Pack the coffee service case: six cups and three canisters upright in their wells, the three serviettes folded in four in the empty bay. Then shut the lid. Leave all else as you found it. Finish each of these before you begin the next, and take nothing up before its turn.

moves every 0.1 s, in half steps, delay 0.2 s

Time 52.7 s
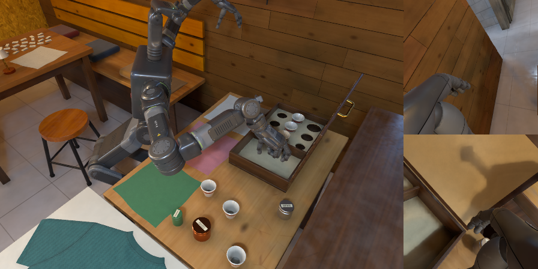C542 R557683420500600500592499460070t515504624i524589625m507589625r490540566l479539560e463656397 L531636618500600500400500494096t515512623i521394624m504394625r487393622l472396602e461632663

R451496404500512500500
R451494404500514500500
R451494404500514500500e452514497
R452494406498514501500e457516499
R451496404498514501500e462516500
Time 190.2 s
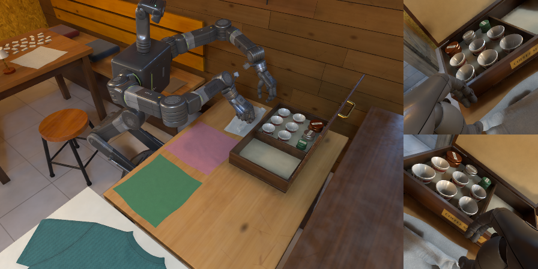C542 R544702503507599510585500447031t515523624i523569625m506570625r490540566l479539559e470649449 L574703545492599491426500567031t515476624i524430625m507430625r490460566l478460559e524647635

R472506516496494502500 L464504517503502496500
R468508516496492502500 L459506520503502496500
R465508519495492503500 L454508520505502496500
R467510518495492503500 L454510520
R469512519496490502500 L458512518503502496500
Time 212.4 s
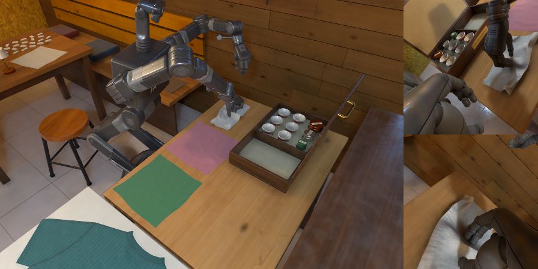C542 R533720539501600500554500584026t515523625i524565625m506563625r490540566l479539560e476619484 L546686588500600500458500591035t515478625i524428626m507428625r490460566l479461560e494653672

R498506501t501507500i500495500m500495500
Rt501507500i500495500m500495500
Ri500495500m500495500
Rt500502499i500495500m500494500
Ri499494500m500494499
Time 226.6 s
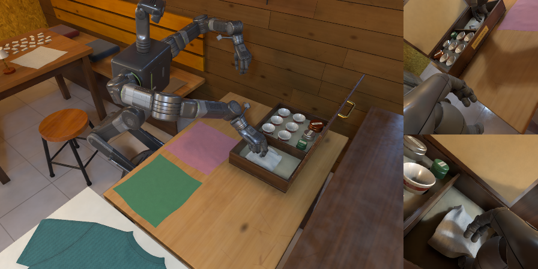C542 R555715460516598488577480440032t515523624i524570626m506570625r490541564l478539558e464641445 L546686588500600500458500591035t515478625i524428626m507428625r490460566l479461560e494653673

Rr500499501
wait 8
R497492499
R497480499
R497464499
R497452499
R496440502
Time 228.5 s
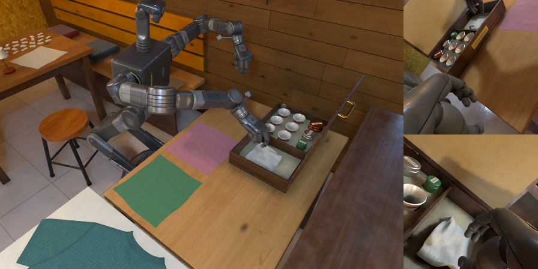C542 R554698461514598489579482442032t515523624i523570626m506570625r490540566l479539560e459631443 L546686588499600500458500591035t515478625i524428626m507428625r490460566l479461560e494653673

R483452511505486506500
R485460510504488505500
R487466506503492505500
R490476503502494504500
R494482501503496501500
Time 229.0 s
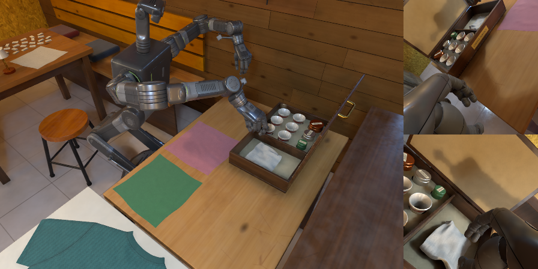C542 R550686463510599494586488451032t515523624i523570626m506570625r490540566l479539560e454627441 L546686588499600500458500591035t515478625i524428626m507428625r490460566l479461560e494653673

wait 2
R497498499
hold
R496498502t500497500i500503500m500503500 Lt500502500i500498500m500498500
R494498510500498500500t500494500i500506500m500506500 L497498499500498500500t500504500i500495500m500495500
R493498521501496502500 L496500497500494500500i500496500m500496500
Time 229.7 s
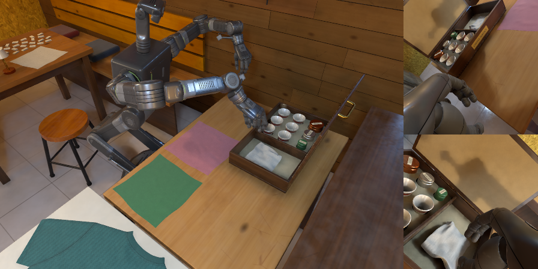C542 R549683464509600496588490453032t515523624i523570626m506570625r490540566l479539560e452626441 L546686588499600500458500591035t515478625i524428626m507428625r490460566l479461560e494653673

R488500535501494502500 L496500495500490500500
R485500547501492502500e509488514 L497500495498486501500
R481500562503490501500 L497502495498480501500
R479500575504490503500 L497504493498478501500
R475502586504488503500 L496504491498476501500
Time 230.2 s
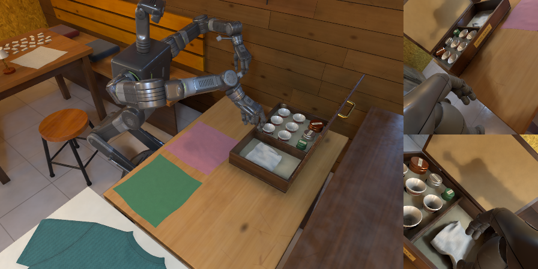C542 R547683472508600497590491457043t515518624i523576626m506576625r490540566l479539560e454624443 L546686588499600499450500587044t515482625i524424626m507424625r490460566l479461560e493653673

R474500593504486503500 L496504491498474501500
R473504595504486503500 L495504489498472501500
R472506598504486503500 L495504489498470501500
R471510596504484503500e526488536 L496504491498470501500
R473512591504486505500 L496504491498472501500
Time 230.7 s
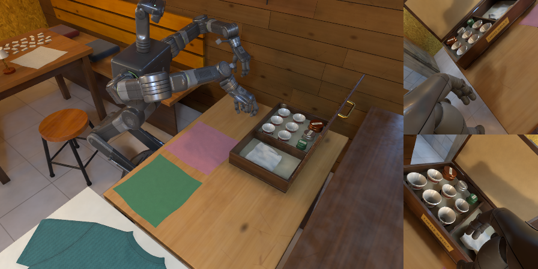C542 R541684495506600500594495468044t515517624i523576626m506576625r490540566l479539560e459622449 L546688586498600497432501573044t515482625i524424626m507424625r490460566l479461560e494653673

R475514586504486505500 L496504491498476501500e508492494
R477514580504488503500 L496502491498478501500e506490495
R479512570503488501500 L497502493500478500500e505492493
R481512562503490501500 L495502494500480500500e507496492
R482510555504492503500 L497502493500484500500e505496493
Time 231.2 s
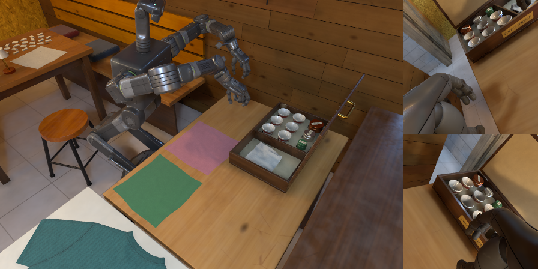C542 R535688518503600503598498479044t515517624i523576626m506576625r490540566l479539560e465620458 L545690584498600495417501556044t515482625i524424626m507424625r490460566l479461560e495652671

R486508549504492503500 L497500493498486501500e505496496
R486506540501494502500 L496500495498488501500e504494494
R488504535500494500500 L496500497500490500500
R490502525 L496498497500492500500
R494502519503498501500
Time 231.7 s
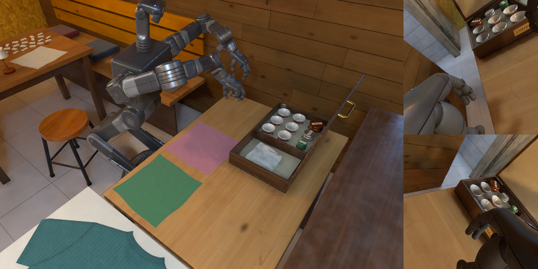C542 R532691530501600505599500485044t515517624i523576626m506576625r490540566l479539560e469621463 L545691582498600494411501545044t515482625i524424626m507424625r490460566l479461560e497651670

R495500509 L496498497500498500500
hold
hold
hold
B499497496
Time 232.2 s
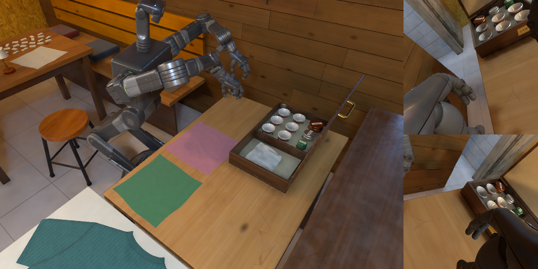C542 R531691534500600506599501487044t515517624i523576626m506576625r490540566l479539560e471621466 L545691582498600494409501542044t515482625i524424626m507424625r490460566l479461560e497650670

B497489485
B493476468
B489464451
L492492488502500499500 B485455439
B483450431
B482447427
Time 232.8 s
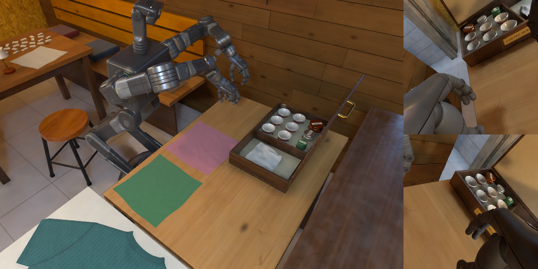C542 R521691514501600506597501477044t515517624i523576626m506576625r490540566l479539560e449621448 L540691560497600494414501551044t515482625i524424626m507424625r490460566l479461560e502650648

B482449428
B484453435
L500500504 B487461445
B491471459
B495483476
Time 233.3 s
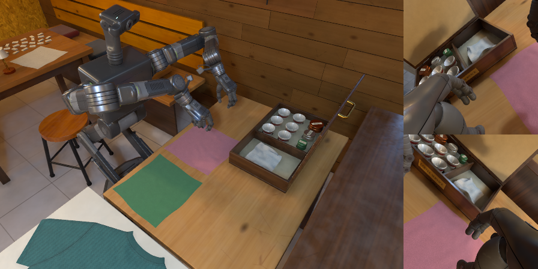C542 R491691474502600506590501456044t515517624i523576626m506576625r490540566l479539560e412621428 L519691514496600495427500569044t515482625i524424626m507424625r490460566l479461560e503650613

hold
R504500505498498501500
hold
hold
hold
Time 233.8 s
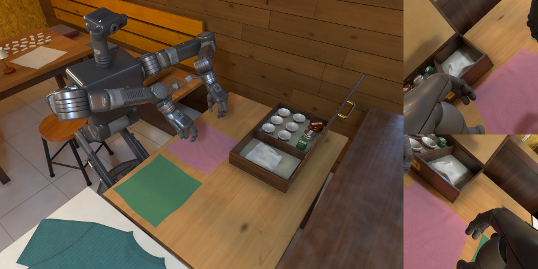C542 R479691461503600506586501449044t515517624i523576626m506576625r490540566l479539560e397621422 L511691500496600496433500574044t515482625i524424626m507424625r490460566l479461560e502650599

hold
hold
hold
hold
R497508499 L497508499
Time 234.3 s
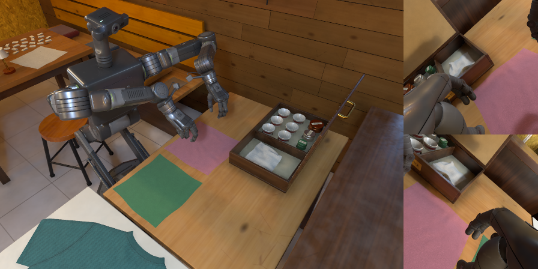C542 R479691461503600505586500449044t515517624i523576626m506576625r490540566l479539560e396621422 L511691500496600496433500574044t515482625i524424626m507424625r490460566l479461560e502650599

R497520499 L496520500
R497536499 L496536500
R498546501 L498546501
R498558501 L498558501
R498564501 L498562501
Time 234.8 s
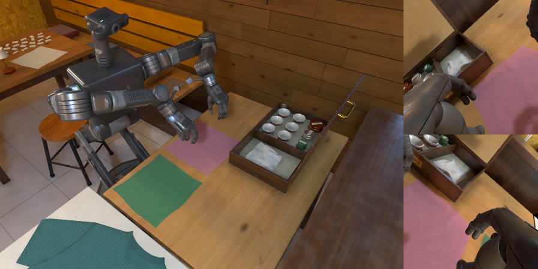C542 R479696461502600505586500449044t515517624i523576626m506576625r490540566l479539560e398625422 L511696500496600496433500574044t515482625i524424626m507424625r490460566l479461560e502652600

R497564499 L497562499
R497560499 L497558499
R499550498 L497552499
R497544499 L498544501
R497536499 L498536501500498500500
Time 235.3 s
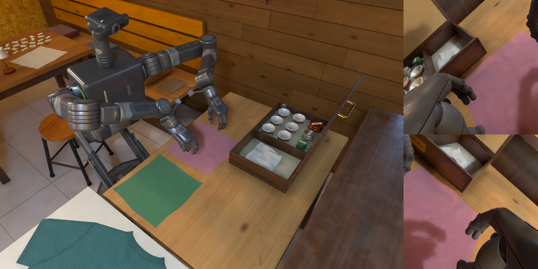C542 R479712461502600505586501450044t515517624i523576626m506576625r490540566l479539560e403633421 L511712500496600496433500574044t515482625i524424626m507424625r490460566l479461560e503655599

R498528501 L497528499
R498520501 L497520499
R497514499 L497512499
R497506499
hold
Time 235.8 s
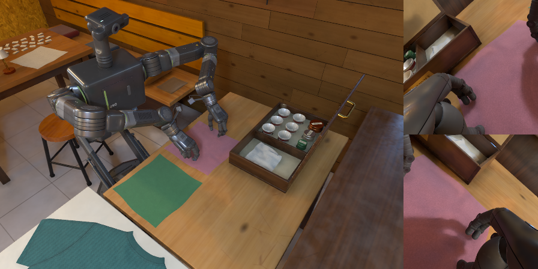C542 R479720461503600505586500450043t515517624i523576626m506576625r490540566l479539560e405638420 L511720500496600496432500574044t515482625i524424626m507424625r490460566l479461560e503657598

hold
R497504499t500504500i500496500m500498501 L498504501t500496500i500504500m500502501
Rt500506500i500494500m500496501 Lt500494500i500506500m500504501
Ri500494500 L498504501i500506500
Rt500505500i500494500m500495500 L497506499t500495500i500506500m500505500
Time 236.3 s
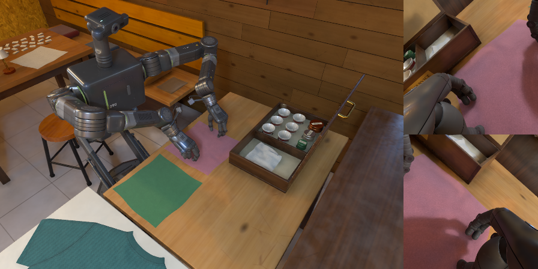C542 R479720461503600505586500450041t515519624i523574626m507575625r490540566l479539560e405638421 L511720500496600495432501574041t515482625i524426626m507425625r490460566l479461560e503657598

R497504499t500504500i500494500m500495500 Lt500495500i500506500m500505500
Rt500504500i500494500m500495500 L498506501t500495500i500506500m500505500
Rt500505500i500494500m500496501 L500506500t501495500i500506500m500505500
R499504498t500505500i500494500m500496501 Lt501494500i500506500m500505500
Rt500505500i500494500m500495501 Lt501494499i500506499m500505500
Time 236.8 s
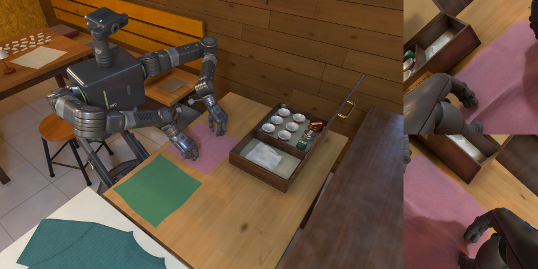C542 R479720461503600505586500450027t515524625i523564626m507568625r490540566l479539560e405638421 L511720500496600496432500574027t514476625i524436626m507432625r490460566l479461560e503657598

R499506498500500500500t500505500i500494500m500495500 L500506500t501493499i500507499m500505500
Rt500505500i500493500m500495500 Lt500494500m500505500
Rt500506499i500493499m500495500 L499504498t500496500i500504500m500504500
Rt500506500i500493499m500495500 Lt500496500i500504500m500504500
Rt500505500i500494499m500495500 Lt500494500i500504500m500505500
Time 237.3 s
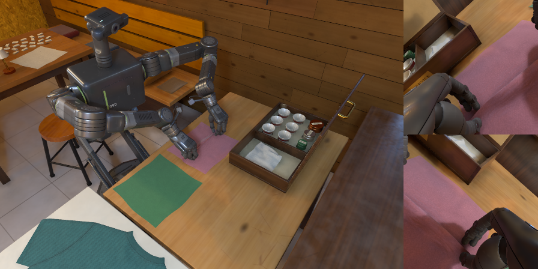C542 R480720461503600505586500450010t515532625i524553626m507559625r490540566l479539560e405638421 L511720500496600496432500574012t515469625i524446625m507440625r490460566l479461560e504657597

Rt500505500i500495499m500496500 Li500504500
Rt500506499m500495500 Lt500494500i500504500m499505501
Rt500503499m500495500 Lt500493499i500504499m499505500
Rt500502499m500495500 Lt500492499m500505500
Rm499495500 Lt500497499
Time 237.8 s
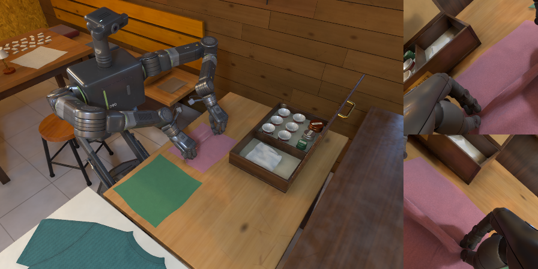C542 R480720461503600505586500450001t515535625i524548625m507553625r490540566l479539560e405638421 L511720499496600495433500574003t515465625i524450625m506445626r490460566l479461560e504657597

Rt500507498i499497499m499498499 Lt501486496i498504499m500505498r500500499l500500499
Rt501518494i497492497m499494496r500501498l500500498 Lt502476490i496510496m499510494r500500497l500500497
Rt503528489i495488495m499490494r500500497 Lt503468486i495513494m498513492
Rt503531487i495487494m499488493r500500497l501500497 Lr500500497l501500497
Rr500500497 Li495514494r500500497l501499497
Rr500500497l501501497 Lr500500497
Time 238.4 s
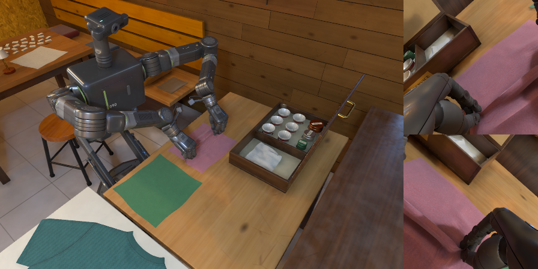C542 R480720461503600505586500450000t515535625i525546624m507549624r490540563l479539558e405638421 L511720499496600495433500574000t515461624i525452625m508450624r490460563l479461557e504657597

Ri495486494r500500497 Li495515493r500500497l500500498
Rr500500497l500500498 Li498516493m497511494r500499497l500500498
Rr500501497l500500498 Ll500500498
Rl500500498 Lr500499498l500499498
Rr500501498l500501498
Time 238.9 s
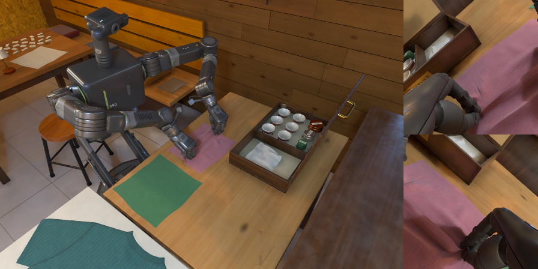C542 R480720461503600505586500450000t514535625i524547625m504549624r490540559l479540554e405639421 L511720499496600495432501574000t515461624i523451625m508450624r490460559l479460553e504657597

R496502497 L499500503r499499498l500499499e500492500
R496494497r499501499l500501499e499490503 L499494503l500499499
R495484498l500501499e498482505 L499484503r500499499
R493472499t504530487r500501499 L495470504r500498499
R490462503r500502499 L493460508
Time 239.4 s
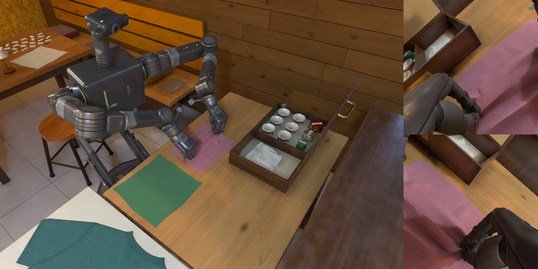C542 R480720461503600506586500450000t514536624i524547625m504548624r490542557l478541552e405637421 L511720499495600495432500574000t515461624i522451625m508450624r490458556l478459551e504655597

R487450504 L491450509
R483442506 L487444511
R480438510 L483438515
R475434512 L478434519
R472434516 L475434521502500499500
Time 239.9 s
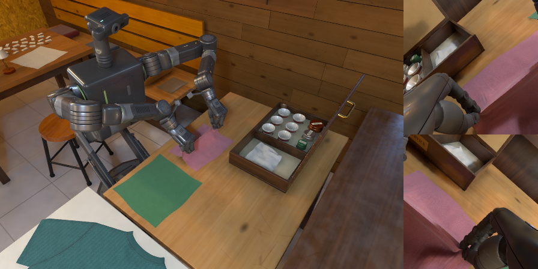C542 R478711462503600505586500450000t514537624i524547625m504549624r490543556l478542551e402631421 L509711500495600495432500574000t515461624i522451625m508450624r490457556l478459551e502654600

R468436518 L474436524
R468442518 L474442524
R470448517 L476448523
R474452515 L477452520
R475458512 L480456519
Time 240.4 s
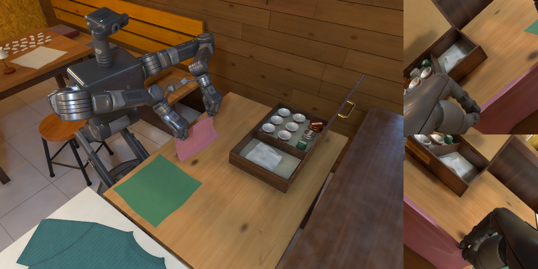C542 R473696467503600505586500450000t514537624i524547625m504549624r490543556l478542551e397622422 L504696505496600495432500574000t515461624i522451625m508450624r490457556l478459551e499653604

R478460510e483474506 L481462516
R478466510e485474510 L483466515
R481470507 L486472513503500501500
R483476506 L488474512
R486480503 L491480509
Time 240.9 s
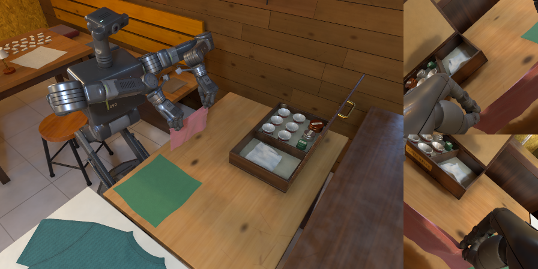C542 R467685471503600505586500450000t514537624i524547625m504549624r490543556l478542551e392614424 L498685509496600496432500574000t515461624i522451625m508450624r490457556l478459551e498653606

R489486501 L495484507
hold
hold
L499498503
hold
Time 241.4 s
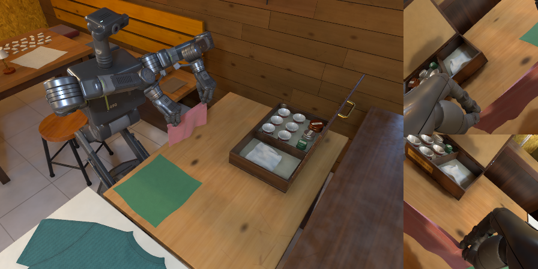C542 R466682472503600505586500450000t514537624i524547625m504549624r490543556l478542551e391613424 L497682511495600496432499574000t515461624i522451625m508450624r490457556l478459551e498652606

hold
hold
hold
hold
hold
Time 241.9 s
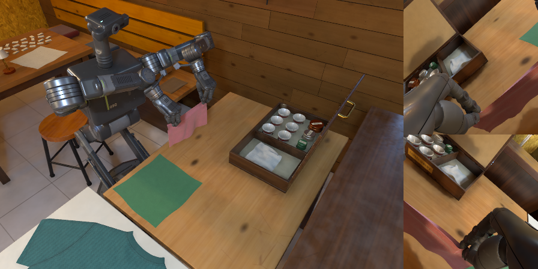C542 R466682472503600505586500450000t514537624i524547625m504549624r490543556l478542551e391613424 L497682511495600496432499574000t515461624i522451625m508450624r490457556l478459551e498652606

hold
hold
hold
hold
hold
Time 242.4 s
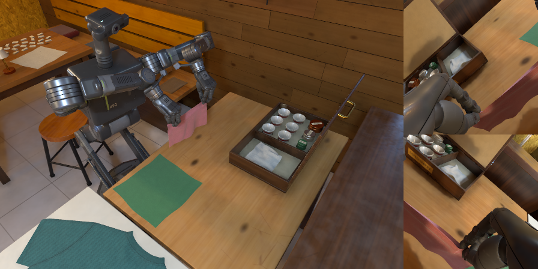C542 R466682472503600505586500450000t514537624i524547625m504549624r490543556l478542551e391613424 L497682511495600496432499574000t515461624i522451625m508450624r490457556l478459551e498652606

hold
hold
hold
hold
hold
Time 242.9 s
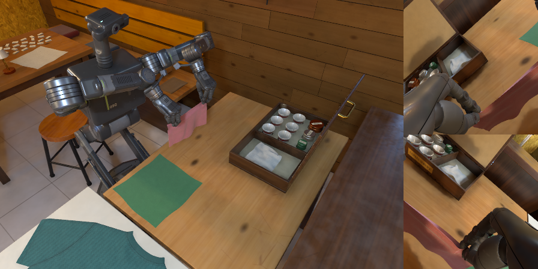C542 R466682472503600505586500450000t514537624i524547625m504549624r490543556l478542551e391613424 L497682511495600496432499574000t515461624i522451625m508450624r490457556l478459551e498652606

hold
hold
R496504495 L501504502
R497512495 L503512501
R500520491 L504520498
R501526488 L507524497
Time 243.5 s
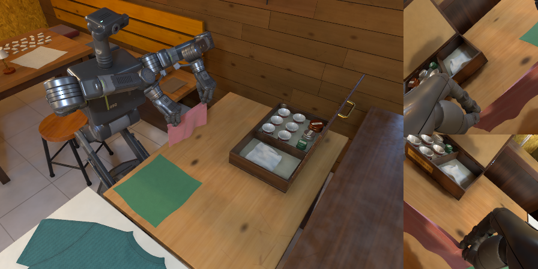C542 R466682472503600505586500449000t514537624i524547625m504549624r490543556l478542551e391613424 L497682511495600496432499574000t515461624i522451625m508450624r490457556l478459551e498652606

R506532486 L513530494499502498500
R509536482499502503500 L517534489
R515538477502502504500 L523538487503500501500
R522538472502500504500 L527538482504500503500
R526536467503500505500 L532534478504500505500e515492480
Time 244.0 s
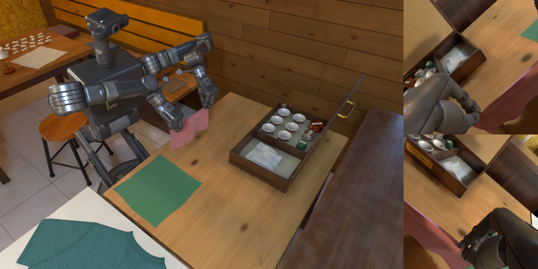C542 R468689470503600505586500449000t514537624i524547625m504549624r490543556l478542551e394617423 L499690509495600496433500574000t515461624i522451625m508450624r490457556l478459551e498654606

R528534466503500505500 L534532474506500504500e516488474
R528532466503500505500 L535530476506500504500e519488471
R528532466503500505500 L535532476506500504500e517494472
R530530465503502507500 L537528475504500505500e516492470
R530530465506502508500 L537530475505500506500
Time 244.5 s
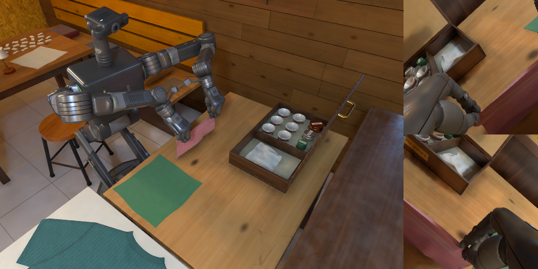C542 R475699464499600509586506449000t514537624i524547625m504549624r490543556l478542551e398625421 L507699503491600500433494574000t515461624i522451625m508450624r490457556l478459551e502652600

R529532468506500508500 L535530476507500505500
R528532466506500508500 L535532476508500507500
R526532467506500508500 L533530477508498507500
R525530468506500508500 L532530478508498507500
R522528472503500507500 L529528482507500505500
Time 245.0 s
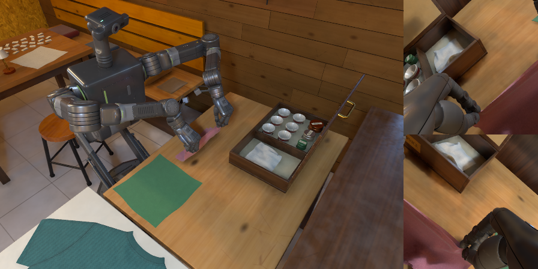C542 R484707457492599514585514450000t514537624i524547625m504549624r490543556l478542551e402633420 L515707496485599505434486574000t515460624i522451625m508450624r490457556l478459551e506650591

R521526474503500505500 L527526482504500505500
R517524476503500505500 L524522486504500503500
R514522478503500505500 L521520488504500503500
R511518481502500504500 L518516491504500503500
R509514482502500504500 L514514493504500503500
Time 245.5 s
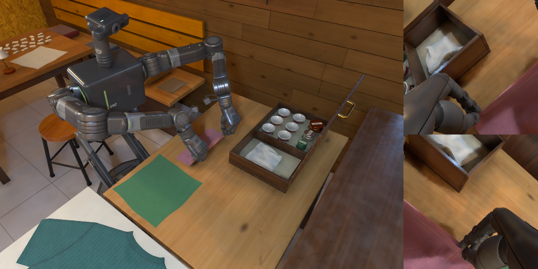C542 R490714452486597519584521450000t514537624i524547625m504549624r490543556l478542551e406641421 L522714490479597509434479572000t515460624i522451625m508450624r490457556l478459551e509650582

R506510484 L513510494
R504508485501500502500 L512508497503500501500
hold
hold
hold
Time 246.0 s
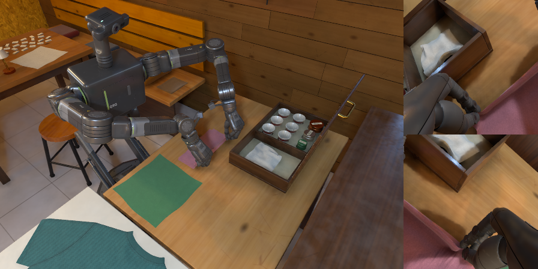C542 R494718449484597521584524451000t514537624i524548625m504549624r490543556l478542551e409645422 L525718488477597511435476572000t515460624i523451625m508450624r490457556l478459551e511651578

Ri495487494
Rt503518493i498496498m502497497r500499502l500499501 Lt502483492i499506497m498503497r500501502l500501501
Rt502497499i502515502m502513501r500498505l501499503 Lt501505499i502488501m499487500r500502506l501501503
Rt500480500i502525500m502524501r500496507l501498507 Lt500521500i501475500m499476501r500501506l501502507
Rt499476501i501523499m501521501r500498507l501499505 Lt500525501i501476500m499478502r500502507l500501504
R498496501t499483501i498515499m501516500 L497496499i500483499m499485501r500501505
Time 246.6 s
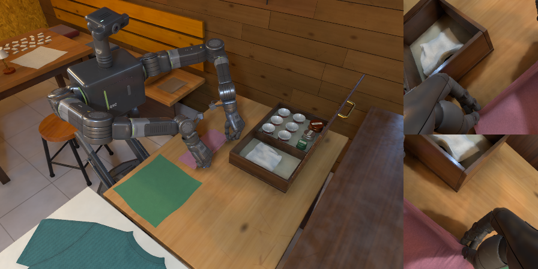C542 R494719448484596521584525451012t516534623i525562627m506561625r490541561l479540554e408645422 L526719488477597512435476572012t516466624i524440626m507437624r490459561l479460555e511651578

Rt500494500m500506500r500501503l500500502 Lt500507500r500501503l500500502
Ri499501500 Lr500500502
Rr500500501 Lr500500501
Rl500500501 Ll501500501
Ll501500501
hold
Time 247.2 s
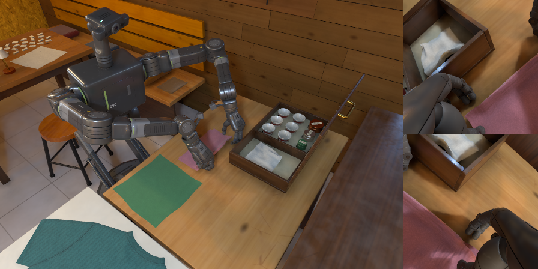C542 R494719448484596521584525451044t515517624i524576626m506576625r490540566l478539559e408645422 L526719488477597512435476572046t515484624i524423625m506423625r490460566l479461559e511651577

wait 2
R497496499 L498494501
R497486499 L498486501e499488498
R497474499 L498474501e498486501
R496458500 L496460500
R492448497 L491452500
R483440493497500499500 L487446500500504500500
R473442486 L483442497499508498500
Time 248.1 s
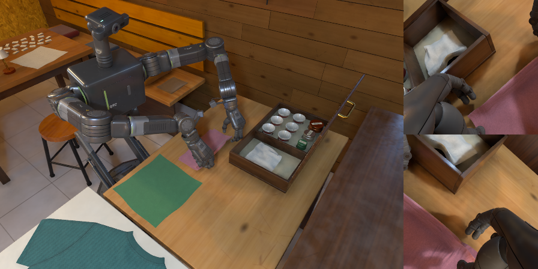C542 R494714448484596521584525451044t515517624i524576626m506576625r490540566l478539559e408643422 L526714488477597512435476572046t515484624i524423625m506423625r490460566l479461559e511649578

R470450484496500495500 L479450497497518495500
R468460484495500494500 L477458498496528491500
R459462480495500494500e457464481 L472464498495534489500
R448458474493500495500 L470464497495534489500
R439454470492500493500 L465466497495534489500
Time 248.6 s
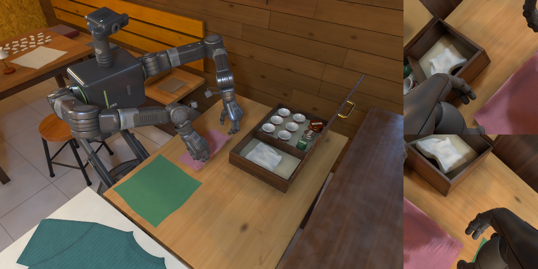C542 R487701444487598517584520450044t515517624i524576626m506576625r490540566l478539559e399633417 L522702488483598513445480581046t515484624i524423625m506423625r490460566l479461559e509646581

R432452466492500493500 L464468495496534491500
R430456461494500492500 L463472493496534491500e498490505
R431462458494500492500 L464476491494534492500
R440472458 L469480491495534494500
R448484461496500497500 L474488493495534498500
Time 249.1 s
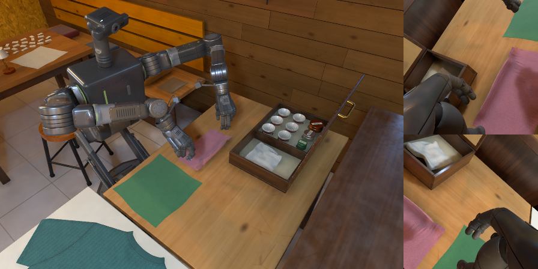C542 R474691437493599512585512449044t515517624i524576626m506576625r490540566l478539559e384626412 L515695487494599512468487594046t515484624i524423625m506423625r490460566l479461559e509645582

R452488461 L478490491496536500500
R452492461497500499500 L479492493496536502500
R451492459498502496500 L478492491496536502500
R448490456 L478492491496536502500
R448490456498500496500 L478494491496534502500
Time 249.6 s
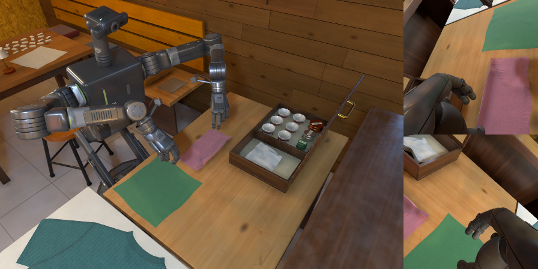C542 R460687425496600508586507449044t515517624i524576626m506576625r490540566l478539559e364626405 L508692484500600508501492600046t515484624i524423625m506423625r490460566l479461559e509646582

R450492457 L480494490496534502500
R451492459496500497500 L480496490496534500500
R451492459 L480498490496534500500e506500479
R452492461498500496500e442512499 L482498491496532502500e507498483
R455492462 L485498492496530502500
